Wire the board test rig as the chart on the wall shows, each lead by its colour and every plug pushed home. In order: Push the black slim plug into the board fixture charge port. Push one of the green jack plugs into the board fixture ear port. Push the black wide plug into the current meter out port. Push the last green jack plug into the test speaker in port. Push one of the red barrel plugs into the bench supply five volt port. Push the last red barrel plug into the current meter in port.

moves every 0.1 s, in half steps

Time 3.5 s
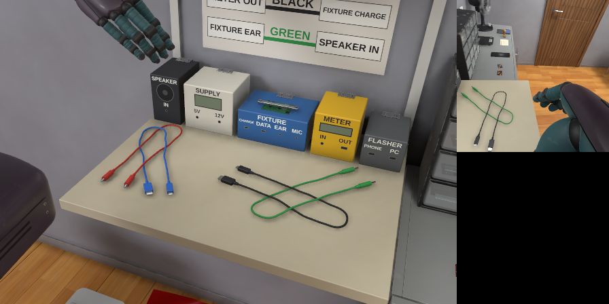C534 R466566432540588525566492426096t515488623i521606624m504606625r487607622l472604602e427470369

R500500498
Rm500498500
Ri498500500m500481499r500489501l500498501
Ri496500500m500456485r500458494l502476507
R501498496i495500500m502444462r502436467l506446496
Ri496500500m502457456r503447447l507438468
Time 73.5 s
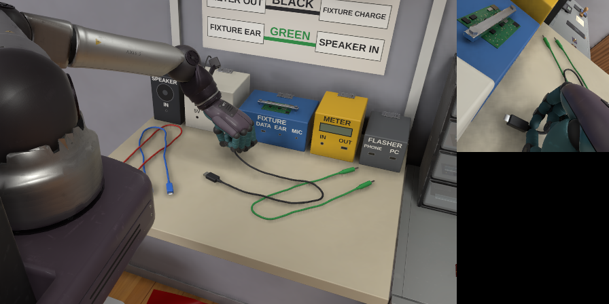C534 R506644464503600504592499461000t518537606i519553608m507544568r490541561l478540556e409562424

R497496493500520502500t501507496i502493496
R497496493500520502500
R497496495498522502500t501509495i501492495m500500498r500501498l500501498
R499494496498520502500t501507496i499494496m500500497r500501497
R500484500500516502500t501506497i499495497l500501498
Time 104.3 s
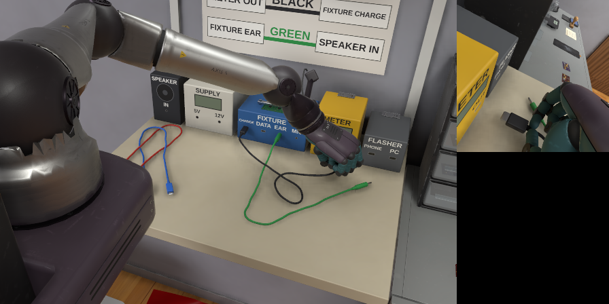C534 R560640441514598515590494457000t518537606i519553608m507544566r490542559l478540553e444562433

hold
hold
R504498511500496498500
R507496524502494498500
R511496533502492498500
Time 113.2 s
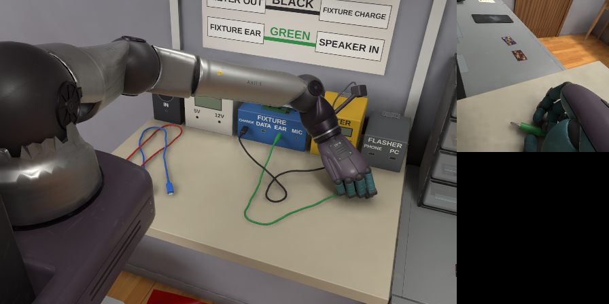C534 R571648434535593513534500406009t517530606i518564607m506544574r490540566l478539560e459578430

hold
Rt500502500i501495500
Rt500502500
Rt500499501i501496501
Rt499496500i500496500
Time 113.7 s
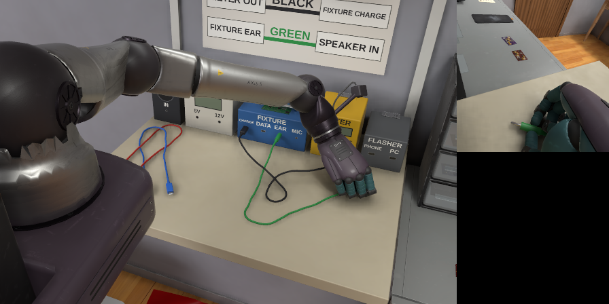C534 R571648434535593513534500406001t518534606i519557608m506544574r490540566l478539560e459578430

Ri500495500
Rt500497500i500495500
Rt500502500i500499499
Rt501509497i501495496m500500497r500500497l501500498
Rt501515494i502491493l501500497
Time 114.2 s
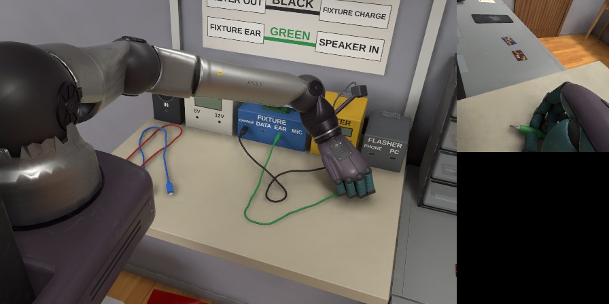C534 R571648434535593513534500406001t518533606i519553607m506544574r490540566l479539560e459578430

R500498498t501513494i502489493m500500497r500500497
R500492498t501509496i502491495m500500497r500500497l501500497
R500482498t500508496m500500497r500500497
R500470498t499504498i500495497m500500497r500500497l501500498
R500460498m500500497r500500497l500500498
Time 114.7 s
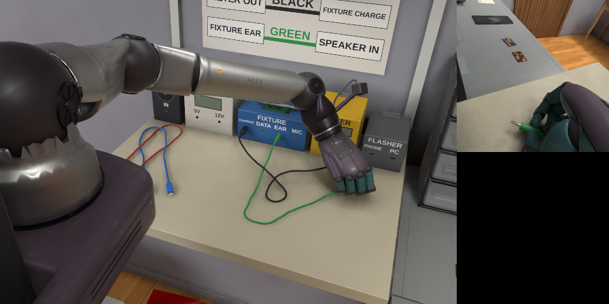C534 R571646434535593513534500406000t518535606i519554607m506544569r490540561l479539555e458576430

R500456498m500500497l500500498
R500458498m500500497r500501497l500500498
R498464498
R498476498m500500497l500501498
hold
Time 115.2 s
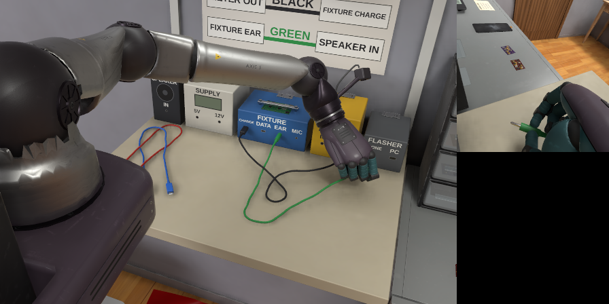C534 R571638434535593513534500406000t518535606i519554608m506544565r491541558l479540553e457572431

Rt500506497i501492496m500501498r499501499
hold
Rl500501499
Rr500501499
R498498500500498498500
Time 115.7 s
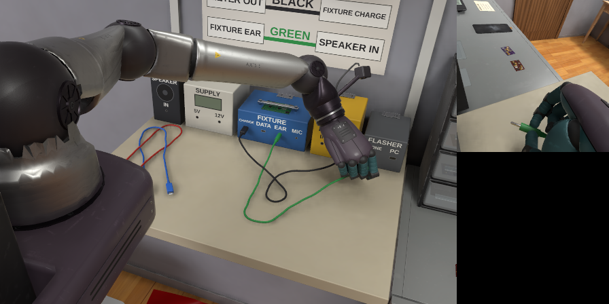C534 R571637434535593513534500406000t518535606i519554608m506545563r490542557l478541551e457571432

R478490508502496492500e462512498
R454480517505492485500
R422468528509486477500
R401460534512482472500
R387456539515478468500e337518469
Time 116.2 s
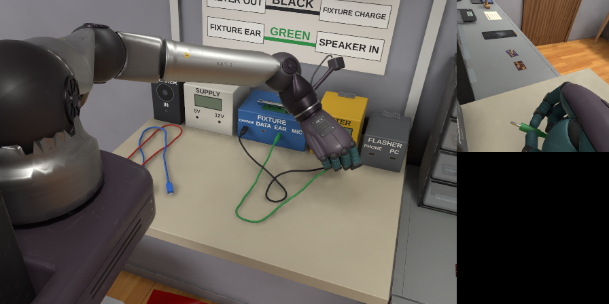C534 R561633439544588520541500409000t518535606i519554608m506545563r490542556l478541551e440573431

R381456540517478469500e336528453
R380460544516478471500
R380464544516478475500
R382472546512476480500e377508435
R380480546509476486500e391490438
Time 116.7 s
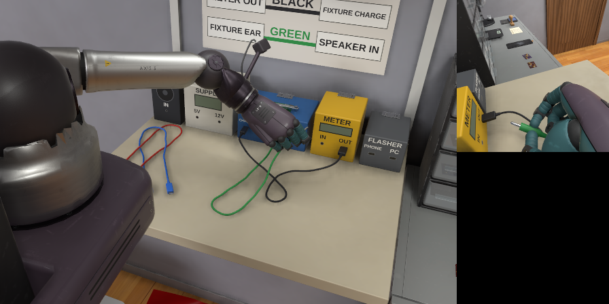C534 R536624450556574537556500417000t518535606i519554608m506545563r490542556l478541551e409577420

R380486546506476491500e404474443
R380492546505476495500e414466445
R381496548502476498500
R381500548500476500500
R381504548497476503500
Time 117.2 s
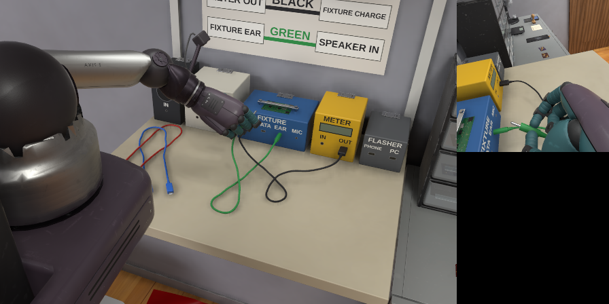C534 R510622461551571549569500428000t518535606i519554608m506545563r490542556l478541551e390572408

R379508548495476505500
R381512550490476508500
R383518551485476511500e467482464
R385522549480476516500e478476479
R387528550475478519500e489472494
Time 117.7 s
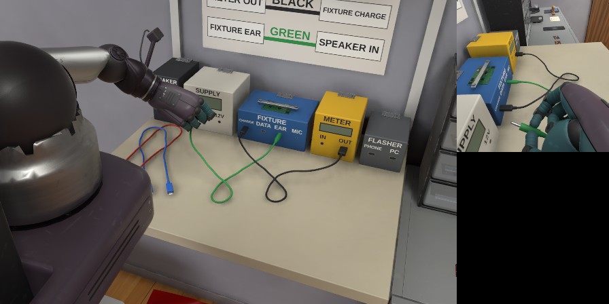C534 R485626472538577551581499441000t518535606i519554608m506545563r490542556l478541551e381569399

R389532552469478520500
R391536552465478519500
R397540552465478519500
R405544551468480518500
R437544546477486513500
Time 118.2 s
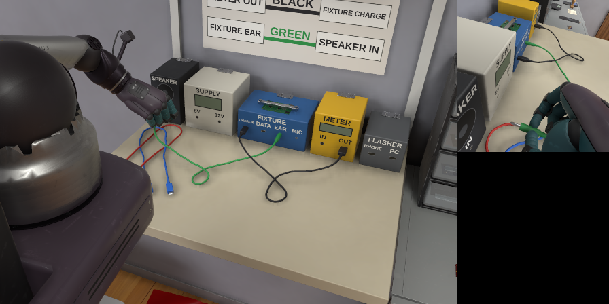C534 R461635483519592535589499455000t518535606i519554608m506545563r490542556l478541551e382563402

R469542540486492509500
R495530525t500507496i502491495r500501499
Rt500506497i502492496
R502504502
Ri500492495
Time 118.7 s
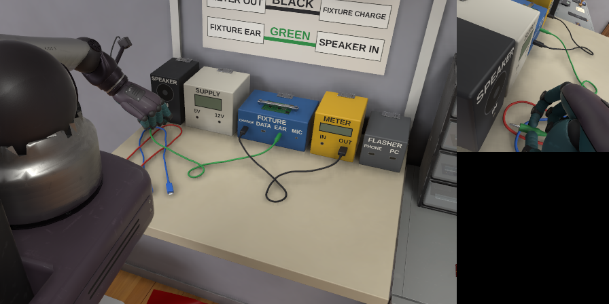C534 R457641489515594530591499458000t517534607i521553609m506545563r490543556l478541551e387564407

Rt500507496
hold
hold
hold
R505496505
R510494512
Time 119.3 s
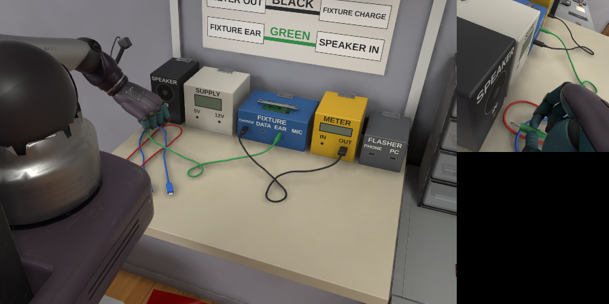C534 R457641489514594530591500458000t517535606i519553608m506545563r490543556l478541551e387564407

R511492517
R510492519
R509494516
R507496514
R506498509
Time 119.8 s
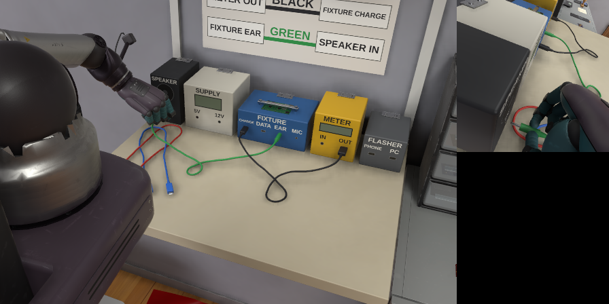C534 R459640493515594530591499458000t517535606i519553608m506545563r490543556l478541551e390564410

R505498507
R505498505
R505498505
R505498507e507508504
R506498509502502500500e512510511
